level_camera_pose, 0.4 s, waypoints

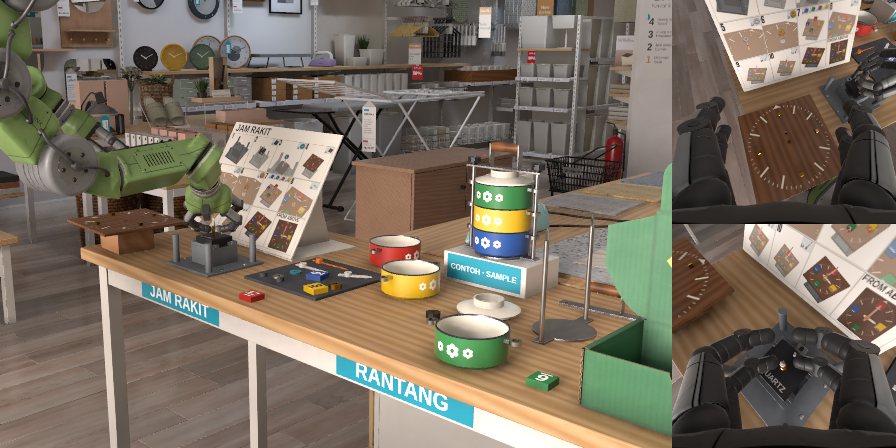R -259 375 1696, 0 66 75, 100 0 0, 15, tips 18 -16 131, 18 16 131, -18 18 134, -18 -15 135. L -486 254 1829, 72 65 26, 34 0 -94, 126, tips 18 74 147, 18 -74 147, -18 -74 147, -18 74 147. Base. Camera 462, 0 22 98, 100 0 0
R435594674500566575600500500015t500500500i500500500m500500500r500500500 L378564707572565526534500406126t500500500i500500500m500500500r500500500 B500500500

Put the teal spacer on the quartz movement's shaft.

R435593674500566575600500500016t500500501m500499496r500498496 L378563707572564526534500406126
